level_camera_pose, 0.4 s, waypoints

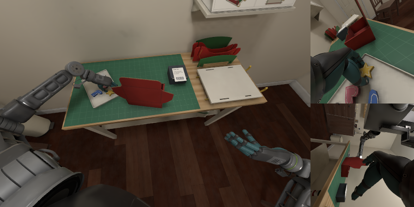R 347 451 75, -37 37 85, -91 -31 -27, 96, tips 15 -12 123, 21 106 124, 4 106 125, -13 107 122. L -305 591 390, 0 100 1, -99 0 -12, 44, tips 15 -17 124, 23 -76 126, 6 -76 125, -10 -40 66. Base. Camera 610, 0 90 44, 100 0 0
R587613269463537585409469473096t500500500i500500500m500500500r500500500 L424648348500600501401500488044t500500500i500500500m500500500r500500500 B500500500

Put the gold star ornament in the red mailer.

L424648347500600501401500488031t500494500i500509500m500508500
